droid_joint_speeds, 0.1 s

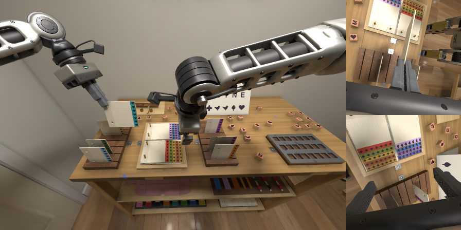R joints 113 25 -102 123 -99 80 9, 395 -50 157, 42 -1 -91, 91 -1 42, 110. L joints 104 51 -92 85 125 -95 -49, 448 212 216, -21 -41 -89, -97 0 22, 1. Torso joints 408. Base. Head -2 40. Camera 125 -3 430, 76 -3 -65, -3 -100 0

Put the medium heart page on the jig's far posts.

[0.14, -0.65, -0.09, 0.18, -0.61, 0.31, 0.88, 0.00, -0.08, -0.82, -0.29, -0.77, 0.48, -0.28, 0.20, 1.00, -0.017, 0.000, 0.000, 0.00, 0.00, 0.00]
